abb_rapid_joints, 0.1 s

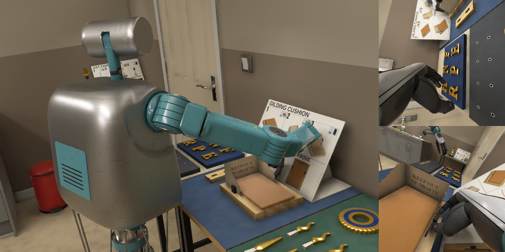R joints 60 40 -60 55 109 -76 -59, 505 -259 853, -32 16 -93, 39 92 2, 16, tips 16 25 124, 16 69 125, 6 44 74. L joints 31 63 -34 115 51 -48 -24, 515 306 935, 44 25 -86, -55 83 -4, 50, tips 15 -14 125, 21 -79 126, 4 -79 126. Torso joints 326. Base. Camera -595 -969 1519, 66 68 -32, 68 -72 -11
T_ROB_R: MoveAbsJ [60.5,40.2,-60.1,55.5,109.3,-75.8,-59.5], vmax, fine, tool0;
T_ROB_R: g_MoveTo 15.9;
T_ROB_R: Set_thumb [15.5,25.2,124.1];
T_ROB_R: Set_index [15.6,68.6,125.1];
T_ROB_R: Set_middle [6.1,43.5,74.0];
T_ROB_L: MoveAbsJ [31.3,62.9,-34.4,114.9,51.2,-47.7,-23.9], vmax, fine, tool0;
T_ROB_L: g_MoveTo 49.9;
T_ROB_L: Set_thumb [14.8,-14.0,124.7];
T_ROB_L: Set_index [21.0,-78.9,125.6];
T_ROB_L: Set_middle [4.3,-78.9,125.6];
Set_torso [326.0];
Set_base [0.0,0.0,0.0];

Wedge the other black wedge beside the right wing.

T_ROB_R: MoveAbsJ [60.5,40.4,-60.1,55.8,109.3,-75.9,-59.2], vmax, fine, tool0;
T_ROB_R: Set_thumb [15.4,25.8,124.1];
T_ROB_R: Set_index [15.4,68.2,125.1];
T_ROB_R: Set_middle [6.0,43.7,74.2];
T_ROB_L: g_MoveTo 50.1;
T_ROB_L: Set_thumb [14.9,-13.7,124.7];
T_ROB_L: Set_middle [4.3,-78.4,125.4];
Set_base [-0.1,0.1,0.0];
